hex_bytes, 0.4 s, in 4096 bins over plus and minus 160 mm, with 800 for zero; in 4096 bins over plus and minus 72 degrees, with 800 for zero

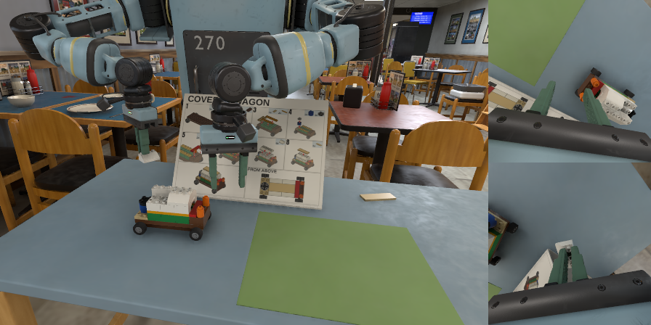R -275 275 767, 0 100 1, -68 -1 73, 9. L -28 272 562, -1 100 0, -98 -1 -20, 49. Base. Camera 401, 1 37 93, 100 -2 0

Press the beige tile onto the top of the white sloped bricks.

99C2B8748800805AECFFF82C2A786E7F88015D48E5800800800
